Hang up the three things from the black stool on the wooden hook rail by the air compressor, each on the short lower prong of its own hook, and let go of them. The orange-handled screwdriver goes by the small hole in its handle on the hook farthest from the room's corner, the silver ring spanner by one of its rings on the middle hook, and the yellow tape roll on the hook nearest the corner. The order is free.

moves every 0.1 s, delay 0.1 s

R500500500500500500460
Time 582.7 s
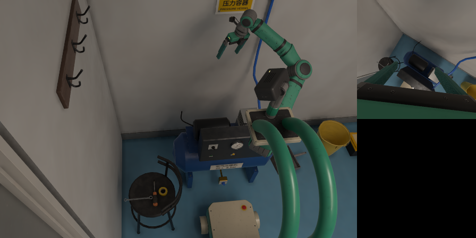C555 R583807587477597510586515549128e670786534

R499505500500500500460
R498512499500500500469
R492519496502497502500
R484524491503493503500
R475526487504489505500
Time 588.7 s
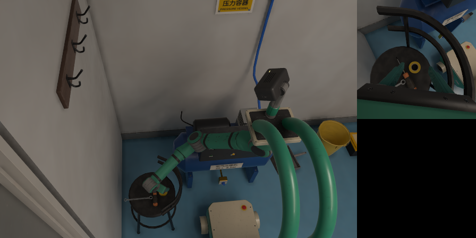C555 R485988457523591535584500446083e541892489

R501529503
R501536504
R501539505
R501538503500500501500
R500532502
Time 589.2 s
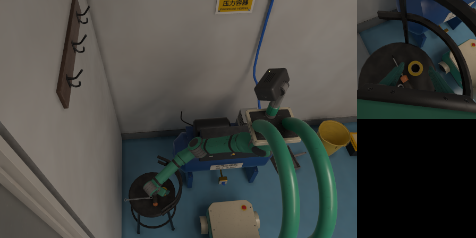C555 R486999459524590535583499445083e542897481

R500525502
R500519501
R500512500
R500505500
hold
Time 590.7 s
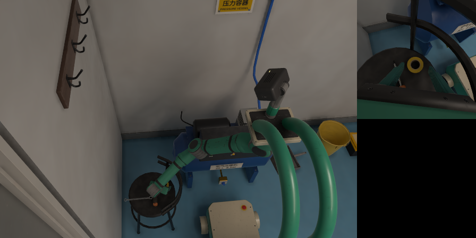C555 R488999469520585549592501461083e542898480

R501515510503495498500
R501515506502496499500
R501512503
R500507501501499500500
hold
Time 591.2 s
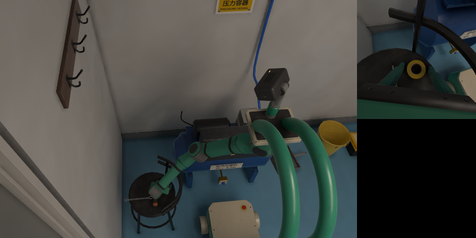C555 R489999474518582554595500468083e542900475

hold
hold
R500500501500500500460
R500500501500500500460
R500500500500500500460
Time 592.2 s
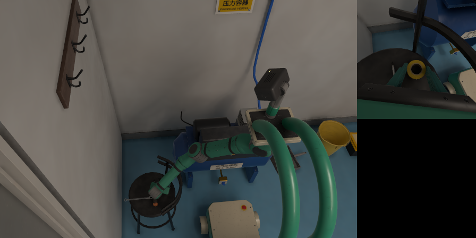C555 R489999474518582555595500468060e542900474

hold
hold
hold
R500490500
R500479500
R500470500
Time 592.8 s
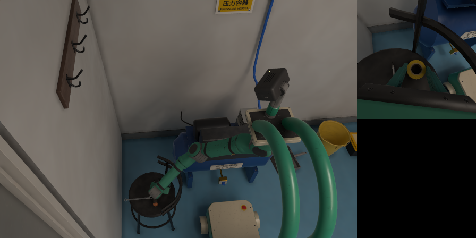C555 R489999474518582554595500468060e542899476

R501466500
R501470501
R501478500
R500488500
hold
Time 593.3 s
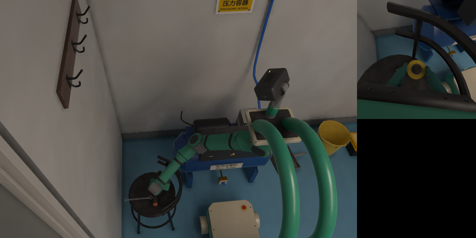C555 R489999474518582554595500468060e543894488

hold
R499493499
R497483498
R496474498
R495467497
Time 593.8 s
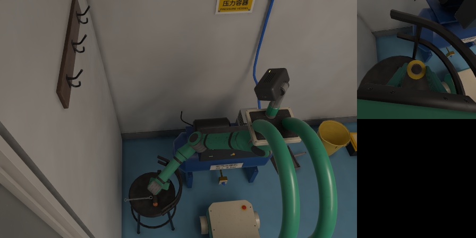C555 R488995473518582554595500468060e542893489

R494459497500500500500
R493453497
R492450497500499500500
R490448498499499501500
R488448500498498501500
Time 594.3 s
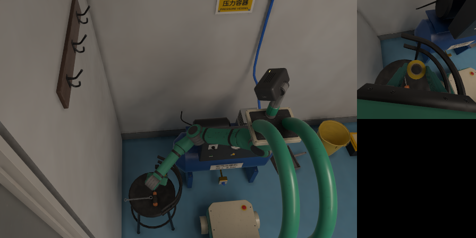C555 R484972471516583554595501470060e539884497

R487450503498497502500e488464518
R484451506497496503500e490460521
R482452509495495504500
R480454513493494505500
R477457517492493507500
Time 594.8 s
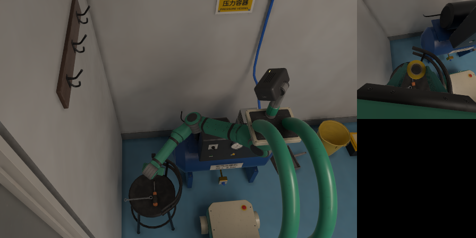C555 R476944474507586550597506476060e536866508

R474461521490492508500
R471465524489491509500
R471469526489490511500
R472471527489490511500
R472472529489491511500
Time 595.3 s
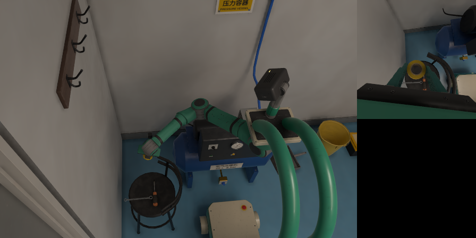C555 R462923486486593533598518490060e546855525

R472473530488491512500
R472473531488491513500
R472472532489492513500
R473469533491492512500
R475466533493493512500
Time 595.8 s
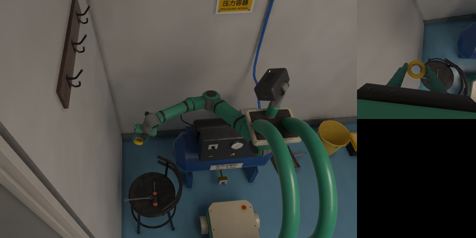C555 R447908503461592509592539500060e562853537

R479463531497495510500
R483459529501496509500
R488455525505497507500
R493451521509498504500
R497449517513499503500
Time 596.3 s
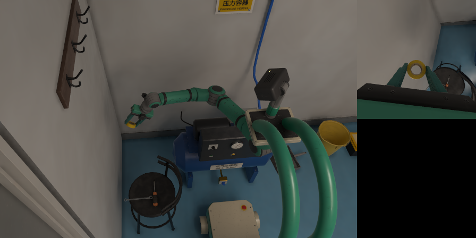C555 R436886520445584502584554509060e567846542

R501448514516499502500
R503448512517498501500
R504448509518496501500
R504447508517494502500
R504446508515493503500
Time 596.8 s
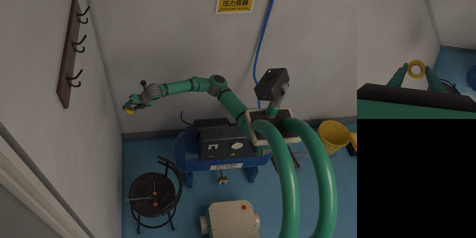C555 R437857527442578523581551529060e566825544

R503446509513491505500
R501446509511488508500
R499447510508487511500
R499448510506488513500
R499447511505489514500e521505510
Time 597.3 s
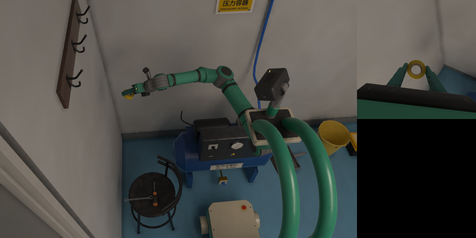C555 R438827532429564528567550555060e574811547

R499446512505490515500e518509508
R500446514505492516500e517507507
R501445515506494516500
R502445515507496516500
R502445515508497516500
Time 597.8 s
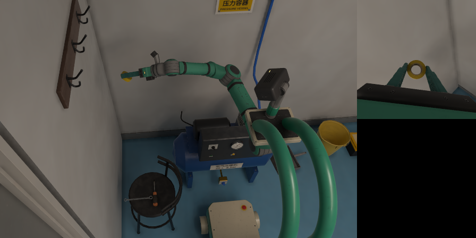C555 R438797539410539520541558570060e584813551

R503445515508497516500
R502445515509498516500
R502445515509499516500
R501445514509499515500e500497500
R498445514510499514500e497493498
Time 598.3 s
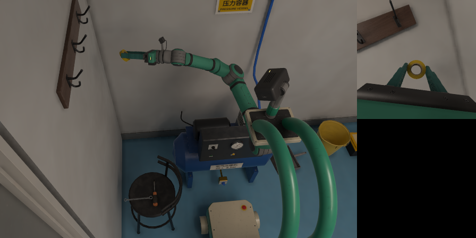C555 R440766547402508519521554582060e588813552

R494445512510499514500e491492496
R487448509509499513500e484489493
R481453506507499510500e478485490
R477464501505500507500e475484488
R476475499502500504500
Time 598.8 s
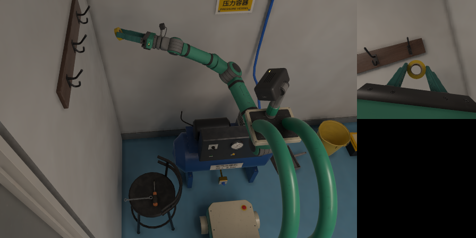C555 R435737553403483516508542591060e582806549

R479484498501500502500
R485490499
R493495499
hold
R500501501
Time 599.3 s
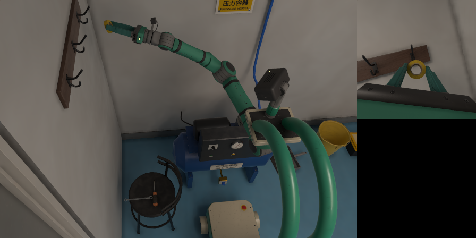C555 R425729552403479515506540592060e573799544

hold
hold
hold
R494495502
R487489503
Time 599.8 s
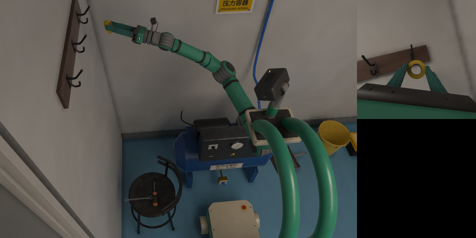C555 R425729553403479516506540592060e573800544

R481485503
R478483504
R475485504
R475489504
R478495502500500501500
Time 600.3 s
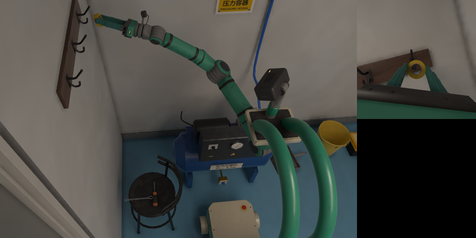C555 R413721555403479515506540592060e563790536

R483500500
R488502500500500500500
R491502500
R492503499
R491503499
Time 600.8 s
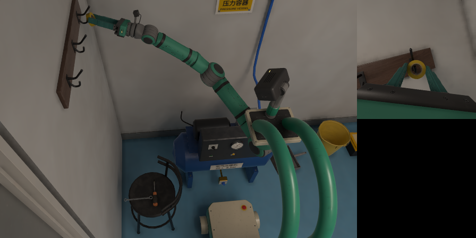C555 R405721555403479515505540592060e555788529

R492503500
R492503498
R492503500
R493502500
R494501499
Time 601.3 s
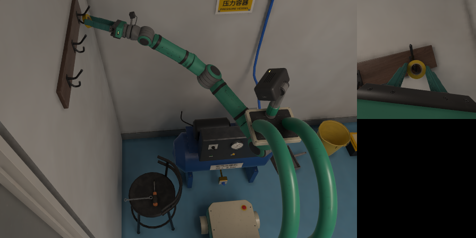C555 R401723555403479515505540592060e550789526

R495501500500500501500
R496502501499501504500
R498504500499500507500
R498504499499500510500
R498505500499500511500
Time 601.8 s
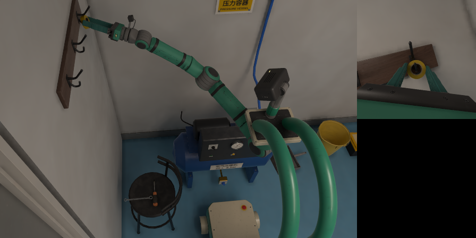C555 R398725555405472515503541591060e548791525

R497503498499499511500
R498503500499500510500
R499503501499501508500
R499502501499500506500
hold
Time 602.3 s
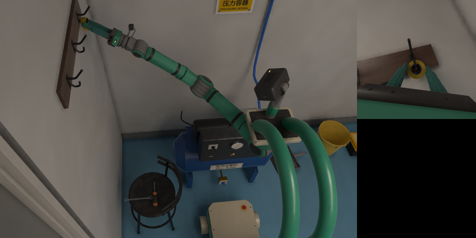C555 R397727554411457516496542591060e542807524

R500500500500500501500
hold
hold
R500500500500500500523
hold
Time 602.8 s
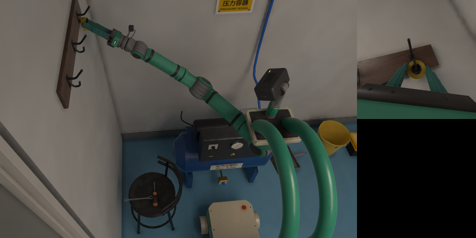C555 R397727554412455516495542590062e541809524

hold
hold
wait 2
R507503499
R515508498
R523512498e508538513
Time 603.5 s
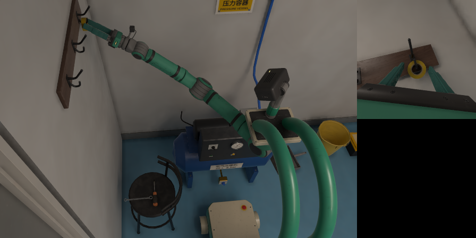C555 R399728554412455516495542590083e541811524

R530514497499500502500e510546513
R537517502496499507500e509558507
R539519506495497511500e505564499
R531516512495494514500e505550497
R521510515495492516500e509527503
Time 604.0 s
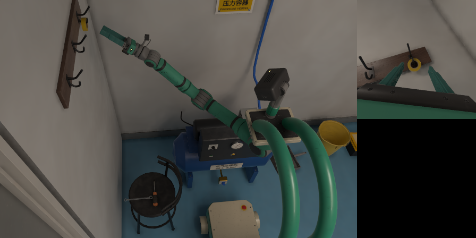C555 R418737555417447516487546588083e545839528

R513507517494491516500
R509508518492491515500
R507510518491491514500
R505513515490491513500
R505516515488492512500
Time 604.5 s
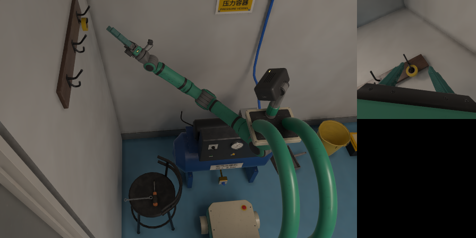C555 R424742564433427512459550576083e551845533

R503519512486493510500
R503522510485494509500
R503525507484495508500e484533473
R503528505483497507500e481539465
R502530503482499506500
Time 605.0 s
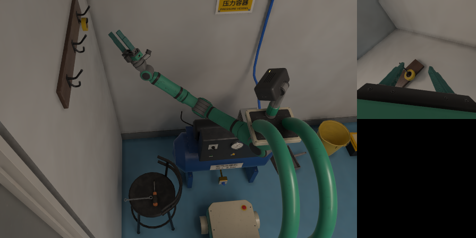C555 R426754569444421526441560554083e547856525

R503531501482500506500
R503533499482500505500
R504534498481501504500
R504535497481501504500
R503536495481502504500
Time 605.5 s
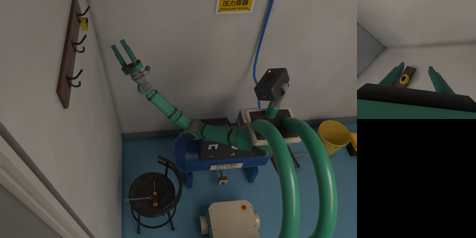C555 R428772569451430552434569531083e536875500

R504536495481502503500e484514444
R503536493481502503500e488510449
R504537493481503503500e492508458
R504537492481503503500e495506464
R503537491481502503500e496505468
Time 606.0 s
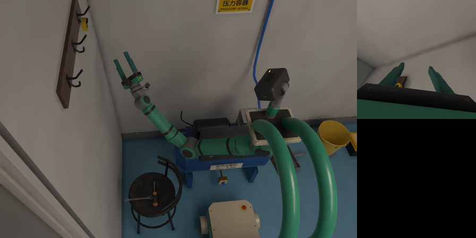C555 R430793566457449575430571508083e529884473

R503538491481502503500e497503471
R503537490481502503500
R503538489481502502500
R503538489481502502500
R502539488480502503500
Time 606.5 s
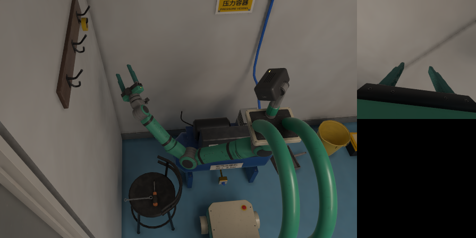C555 R431815560461476589426566486083e527887458

R502539487481502503500e497496476
R502539487481502503500
R502540486481502503500
R502540486481502503500
R500541485481501504500
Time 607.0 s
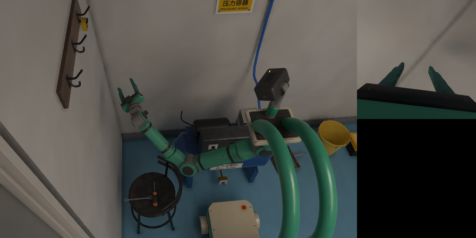C555 R432837553464507593421552466083e527886446

R500542484481501504500e499496482
R500542483481502503500
R498542481481501503500
R498543481481501503500
R497544480481501504500e500497487
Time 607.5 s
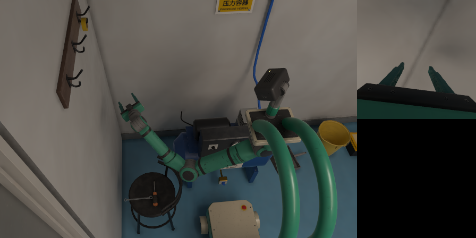C555 R431860543464536586417531453083e526885438

R496545479481500504500e501498487
R496545477481500503500e501499489
R496546476481500502500e501499490
R496547473481500502500e502500490
R498547471481500501500e503501491
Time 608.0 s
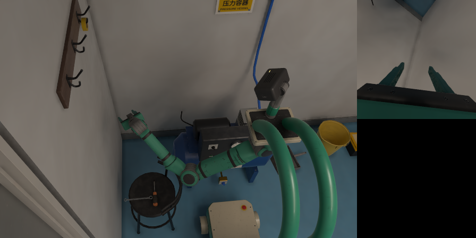C555 R429886530461561569416506447083e527885431

R500547469481499500500e503501491
R502547468481499499500e502500492
R505545467481499497500e502500493
R508543466481499496500e502500493
R512541466481499495500e502500494
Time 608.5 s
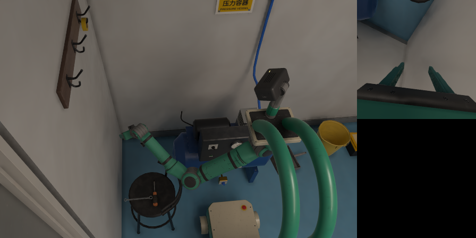C555 R430912513461581543416488447083e529886426

R515539466481499494500e501500494
R518537467482499494500e501500495
R519535466482500493500
R521534466482501492500e499496494
R522533467482501492500e498495494
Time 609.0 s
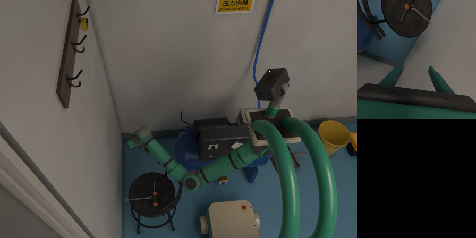C555 R438933493470595512415479452083e531887423

R523532468482501492500e500498496
R524532468483502492500e501501499
R524531468483502492500e502502500
R525531468483502491500e501503501
R525531469483503491500
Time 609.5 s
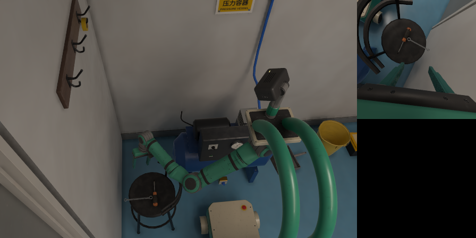C555 R451951475483597481410477463083e531887420

R525531469484504491500
R525531470484505491500
R525533469484505491500
R524535470484506492500
R523538472485506492500e504508507
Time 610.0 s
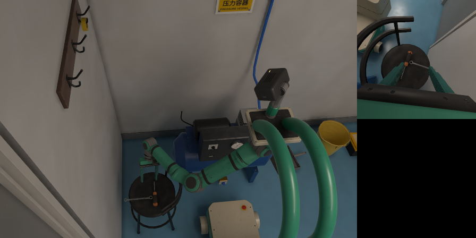C555 R465969457495588452404483478083e534891422

R519541476487506493500
R513541479489506495500
R509539486493504498500
R505534492496503499500
R501525496
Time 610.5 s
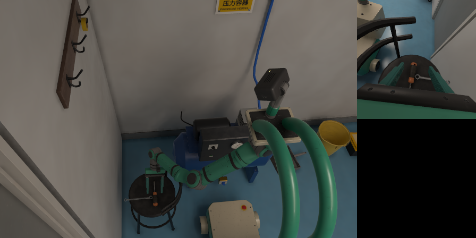C555 R472992446497577436401488490083e537897428

R500517499
R500509499
R500503500
hold
hold
R500507498500500500462
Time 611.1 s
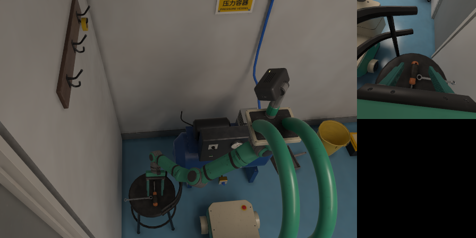C555 R473998445497576435401488491083e538899433

R500516495
R500521494
R500522494
R500523496
R499523498
